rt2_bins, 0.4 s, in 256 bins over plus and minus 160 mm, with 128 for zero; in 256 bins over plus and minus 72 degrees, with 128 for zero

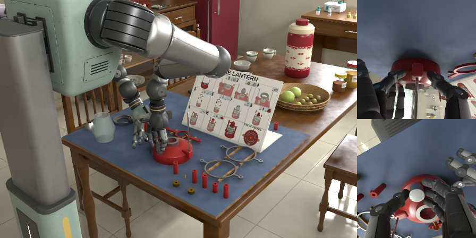R 395 5 88, 0 0 -100, 33 94 0, 28, tips 0 -23 146, 23 20 147, 0 23 147, -23 20 147. L 463 98 60, 0 -64 -77, 100 0 0, 42, tips 0 31 145, 23 -101 131, 0 -29 146, -23 -99 132. Base. Camera -554 -956 863, 67 60 -44, 66 -75 -3

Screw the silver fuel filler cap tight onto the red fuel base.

0 127 130 128 129 128 45 229 128 128 128 128 128 128 128 128 128 128 128 128 128 128 128 128 128 128 171 128 128 128 128 128 128 128 128 128 128 128 128 128 128 128
